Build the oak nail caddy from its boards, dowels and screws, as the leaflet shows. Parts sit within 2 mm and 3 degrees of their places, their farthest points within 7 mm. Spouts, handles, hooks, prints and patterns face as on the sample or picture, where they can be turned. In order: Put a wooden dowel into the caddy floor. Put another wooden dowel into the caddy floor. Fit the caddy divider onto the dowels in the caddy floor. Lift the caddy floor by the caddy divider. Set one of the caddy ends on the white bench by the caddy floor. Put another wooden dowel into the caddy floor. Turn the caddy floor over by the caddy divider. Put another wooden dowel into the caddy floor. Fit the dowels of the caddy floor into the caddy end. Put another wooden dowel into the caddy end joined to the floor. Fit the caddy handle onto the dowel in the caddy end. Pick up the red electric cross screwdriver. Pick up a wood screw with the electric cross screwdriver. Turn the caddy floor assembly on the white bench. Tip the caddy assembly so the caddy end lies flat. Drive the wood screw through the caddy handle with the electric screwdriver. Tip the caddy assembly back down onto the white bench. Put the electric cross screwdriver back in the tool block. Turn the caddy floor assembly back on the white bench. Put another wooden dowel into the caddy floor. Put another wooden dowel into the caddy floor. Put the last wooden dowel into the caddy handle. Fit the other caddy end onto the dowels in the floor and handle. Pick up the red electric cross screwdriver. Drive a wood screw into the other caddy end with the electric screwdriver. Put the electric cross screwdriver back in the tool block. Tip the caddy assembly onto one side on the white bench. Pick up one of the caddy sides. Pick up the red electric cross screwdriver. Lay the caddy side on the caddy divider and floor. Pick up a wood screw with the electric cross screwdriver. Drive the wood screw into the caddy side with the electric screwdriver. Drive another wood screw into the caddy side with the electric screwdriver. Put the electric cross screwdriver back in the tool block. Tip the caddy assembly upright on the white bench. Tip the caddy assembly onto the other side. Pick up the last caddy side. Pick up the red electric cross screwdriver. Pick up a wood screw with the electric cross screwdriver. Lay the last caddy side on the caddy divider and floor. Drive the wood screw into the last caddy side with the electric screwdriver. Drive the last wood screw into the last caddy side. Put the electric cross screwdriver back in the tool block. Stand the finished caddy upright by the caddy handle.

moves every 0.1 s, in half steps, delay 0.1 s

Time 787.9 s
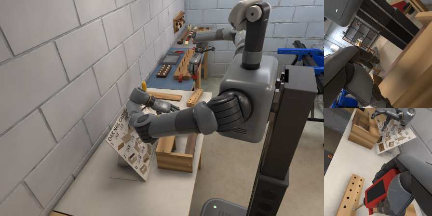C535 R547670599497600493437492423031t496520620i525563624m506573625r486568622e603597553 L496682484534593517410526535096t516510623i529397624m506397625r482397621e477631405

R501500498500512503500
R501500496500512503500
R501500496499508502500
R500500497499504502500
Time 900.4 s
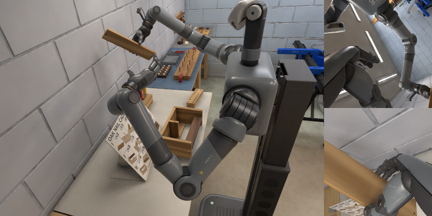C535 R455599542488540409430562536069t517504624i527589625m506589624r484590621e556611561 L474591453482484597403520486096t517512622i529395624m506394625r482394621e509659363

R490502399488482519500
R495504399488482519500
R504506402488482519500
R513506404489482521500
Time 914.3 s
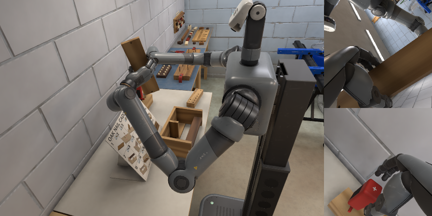C535 R447664565492600501400492503068t517505624i527589625m506589624r484589621e564633559 L470592463482481597403520486069t517496624i527410625m506410624r484410621e506659370

R496532493501506502500
R497538497501504502500
R498544501
R498544501
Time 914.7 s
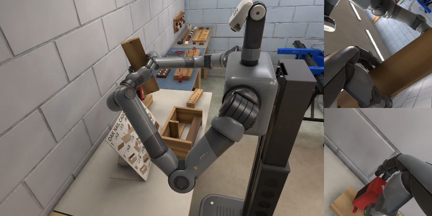C535 R446672563491600502401491506068t517505624i527589625m506589624r484589621e564637557 L470592463482481597403521486069t517496624i527410625m506410624r484410621e506659370

R498540501
R498532501
R500524500
R500516500
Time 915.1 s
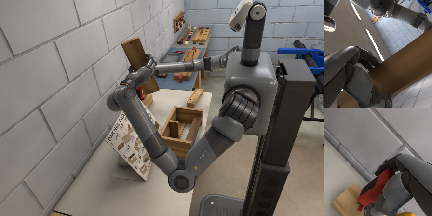C535 R446679564491600502401491506068t517505624i527589625m506589624r484589621e564639556 L470592464482481597403520486069t517496624i527410625m506410624r484410621e506659370

R500508500
Lt500467496i500518499r500505500
Li500518499r500505500
Li500518499r500505500
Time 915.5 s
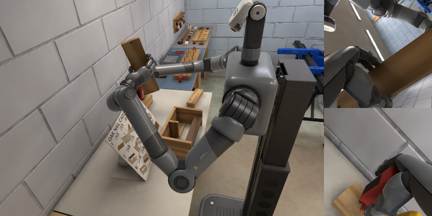C535 R446682564491600502401491506068t517505624i527589625m506589624r484589621e564640556 L470592463482481597403520486069t517496624i527411625m506410624r484410621e506659370

Li500518499r500505500
Rt500501500i500498500m500497500r500498500 Li500518499r500505500
Rt500504500i500496500m500495500r500496500 Lt502467496i500518499r500505500
Rm500495500r500496500 Li500518499r500505500
Ri500496500m500495500r500495500 Li500518499m500510499r499505500
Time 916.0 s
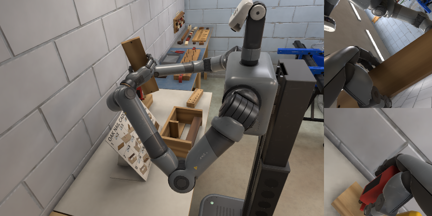C535 R446682564491600502401491506065t517506624i527587625m506587624r484588621e564640556 L470592463482481597403520486069t516496624i527411625m506410624r484410621e506659370

Rt500503500i500496500m500495500r500495500 Li500518499r499505500
Rt500503500i500496500m500495500r500495500 Li500518499r499505500
Rt500504500i500496500m500495500r500495500 Li500518499r499505500
Ri500495500m500495500r500495500 Li500518499r499505500
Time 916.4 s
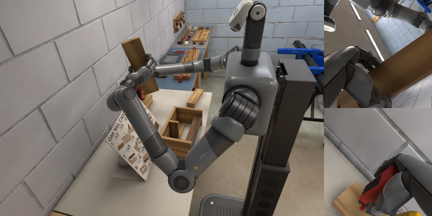C535 R446682564491600502401491506054t517510624i527582625m506580624r484581621e564640556 L470592463482481597403521486069t516496624i527411624m506410624r484410621e506659370

Rt500504500i500495500m500495500r500495500 Li500518499r499505500
Rt500504500i500495500m500495500r500495500 Li500518499r499505500
Rt500504500i499495500m500495500r500495500 Lt503467496i500518499r499505500
Rt500504500i499494500m500495500r500495500 Li500518499r499505500
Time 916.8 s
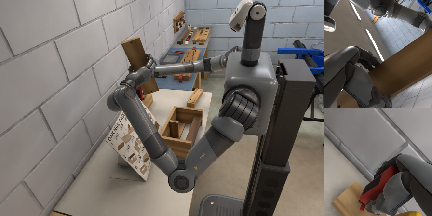C535 R446682564491600502401491506045t517514624i526577625m506575624r485576621e564640556 L470592463482481597403521486069t516496624i527411624m506410624r484410621e506659370

Rt500505500i499494500m500501500r500494500 Li500518499r499505500
Rt500505500i499494500r500494500 Li500518499r499505500
Rt500510499i500494499m500496499 Li500518499r499505500
Rt503531491i499483495m500489497 Li500518499r499505500
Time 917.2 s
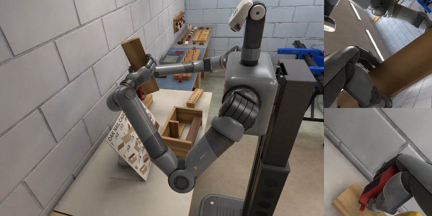C535 R445682564491600502401491506040t517517624i526572625m506574625r485569621e564640556 L470592463482481597403521486069t517496624i527411624m506410624r484410621e506659370

Rt505548480i498472490m500484495r501492498 Li500518499r499505500
Rt507551476i498470488m500484494r501491497 Li500518499r499505500
Rt507552475i497467487m500481494 Li500518499r499505500
Li500518499r499505500
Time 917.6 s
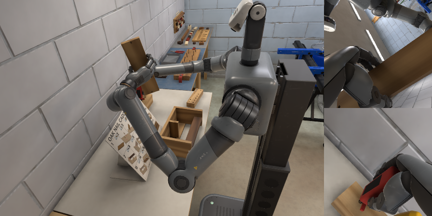C535 R446682564491600502401491506035t516520624i526571625m506572624r486567621e564640556 L470592463482481597403520486069t517496624i527411624m506410624r484410621e506659370

Li500518499r499505500
Li500518499r499505500
Li500518500r499505500
Li500518500r499505500
Li500518499r499505500
Li500518499r499505500
Li500518499r499505500
Li500518499r499505500
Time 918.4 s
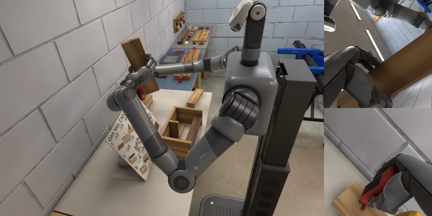C535 R446682564491600502401491506035t516520624i526571625m506572625r486566621e564640556 L470592463482481597403520486069t517496624i527411624m506410624r484410621e506659370

Lt501467496i500518499r499505500
Li500518499r499505500
Li500518499r499505500
Li500518499r499505500
R500498500 Li500518499r499505500
R500494500t509552474m500481493 Li500518500r499505500
R500486500 Li500518500r499505500
R500476500 Li500518499r499505500
R499466498 Li500518499r499505500
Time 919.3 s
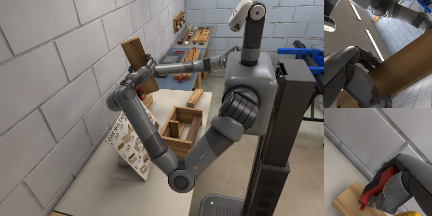C535 R446681564491600502401491506035t517520624i526571625m506572625r486566621e564639556 L470592464482481597403521486069t517496624i527410625m506410624r484410621e506659370

R501458498 Li500518499r499505500
R501450498 Li500518499r499505500
R499442498 Li500518499r499505500
R500440500501502502500 Li500518499r499505500
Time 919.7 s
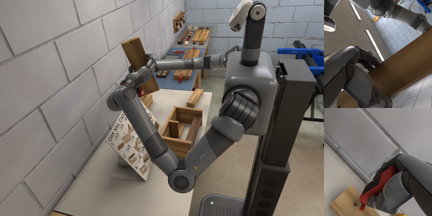C535 R446670564491600502401491506035t517520624i526571625m506572625r486566621e564636558 L470592464482481597403521486069t517496624i527411624m506410624r484410621e506659370

R509444504501504502500 Li500518499r499505500
R521452508500508500500 Li500518499r499505500
R544466516500518500500 Li500518499r499505500
R564478525500526500500e562486519 Li500518500r499505500
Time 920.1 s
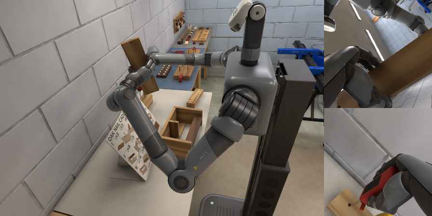C535 R449661565491600503401491511035t517520624i526571625m506572625r486566621e565633559 L470592463482481597403521486069t517496624i527411624m506410624r484410621e506659370

R580490533500532500500e577484519 L504498501i500518500r499505500
R588494539500534500500 Li500518499r499505500
R591498540498536501500 Li500518499r499505500
R590498538498538501500 Li500518499r499505500
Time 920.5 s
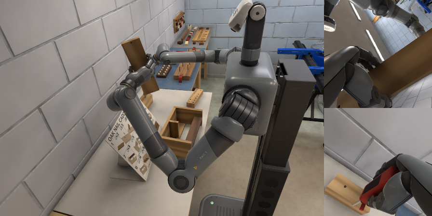C535 R469659574491599505408490538035t518520624i526571625m506572625r486566621e586629563 L470592464483481597403520487069t517496624i527411625m506410624r484410621e505659370

R592498537499538498500 Li500518499r499505500
R592496537499536498500 Li500518499r499505500
R593498539499536498500 Li500518499r499505500
R593498539499538498500 Li500518499r499505500
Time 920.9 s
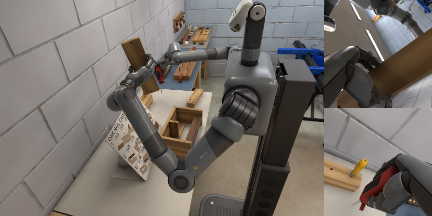C535 R486659581492600506420490559035t518520624i526571625m506572625r486566621e599626563 L470592464483481597403521487069t517496624i527411624m506410624r484410621e505659370

R591498540499538498500 Li500518499r499505500
R592498542499538498500 Li500518499r499505500
R593500541499538498500t507552474m500481493r500494499 Li500518500r499505500
R593500539499538498500 Li500518500r499505500
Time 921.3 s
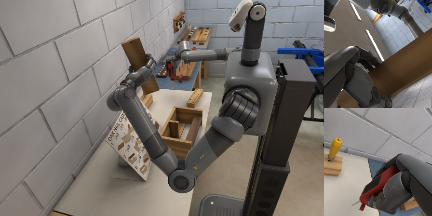C535 R508659591494600507443491581035t517520624i526571625m506572625r486566621e616628557 L470592464482481597403521486069t517496624i527411624m506410624r484410621e505659370

R593498539499538498500 Li500518499r499505500
R593498539499538498500 Li500518499r499505500
R593500541499538498500 Li500518499r499505500
R593500541499538498500r500493498 Li500518499r499505500
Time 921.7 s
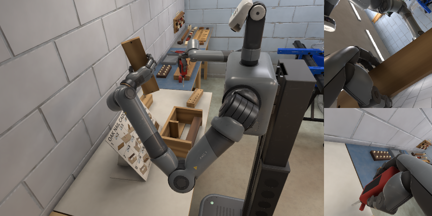C535 R528659600496600508468491594035t517520624i526571625m506572625r486566621e625632550 L470592464482481597403520486069t517496624i527411625m506410624r484410621e505659370

R586504537499536498500e532510474 Li500518499r499505500
R574508532499532498500e527508478 Li500518499r499505500
R555518523499522498500e520508482 Li500518499r499505500
R536528515499514498500e513508486 Li500518499r499505500
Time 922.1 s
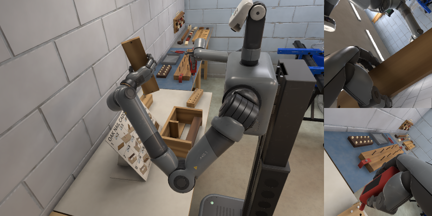C535 R544661607498600508489492599035t517520624i526571625m506572625r486565621e631635545 L470592464482481597403520486069t517496624i527411624m506410624r484410621e505659370

R519532507500508500500e507508490 Li500518500r499505500
R506530500e504506493 Li500518500r499505500
R499522498 Li500518499r499505500
R500512500 Li500518499r499505500
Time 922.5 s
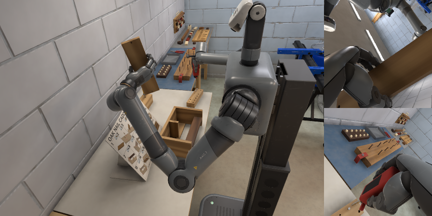C535 R546668608498600508493492599035t517520624i526571625m506572625r486565621e632636544 L470592464482481597403520486069t517496624i527410625m506410624r484410621e505659370

Li500518499r499505500
Li500518499r499505500
Li500518499r499505500
Li500518499r499505500
Li500518499r499505500 E498500
Li500518500r499505500 E481500
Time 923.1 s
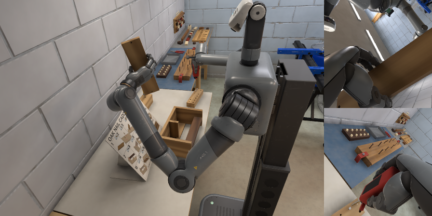C535 R546669608499600508493492599035t517520624i526571625m506572625r486565621e632636543 L470592464482481597403520486069t517496624i527411624m506410624r484410621e506659370

Li500518500r499505500 E452500
Li500518499r499505500 E420500
Li500518499r499505500 E399500
Li500518499r499505500 E397500
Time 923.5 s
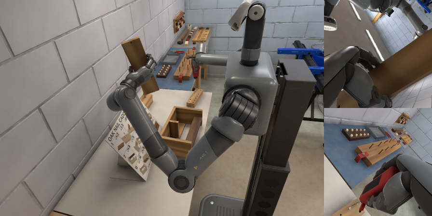C535 R546669608499600508493492599035t517520624i526571625m506572625r486565621e632636543 L470592464482481597403520486069t517496624i527411625m506410624r484410621e506659370

Lt502467496i500518499r499505500 E415500
Li500518499r498505500 E447500
Li500518499r498505500
Li500518499r498505500
